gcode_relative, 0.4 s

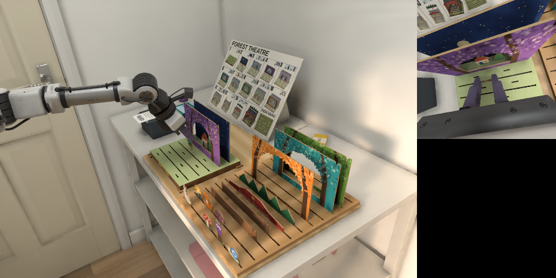R 745 296 108, 50 10 -86, 0 -99 -11, 22. Base. Camera 408 -507 591, 39 77 -50, 86 -50 -9

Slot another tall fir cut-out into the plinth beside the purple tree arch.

G91 G1 X15.6 Y35.2 Z-14.6 A0.6 B0.1 C-0.2 S0.0
